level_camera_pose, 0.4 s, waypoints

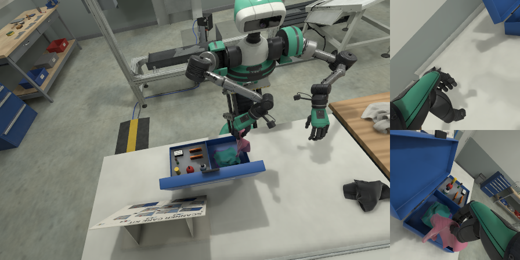R 122 750 520, 0 100 0, -99 -1 -14, 0, tips 16 43 122, 21 57 125, 4 56 124, -12 53 122, -28 54 109. L 480 816 558, 0 100 -1, 8 1 100, 60, tips 15 -9 124, 21 -84 125, 4 -84 126, -13 -84 121, -27 -87 109. Base. Camera 1781, -11 78 61, 99 14 0
R530687380500600500401499486000t500500500i500500500m500500500r500500500l500500500 L620704389500600499508501600060t500500500i500500500m500500500r500500500l500500500 B500500500

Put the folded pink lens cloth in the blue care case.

R529697380501600500401501487000t500508497i499493498m500498499 L620704389500600499508501600059t499499500
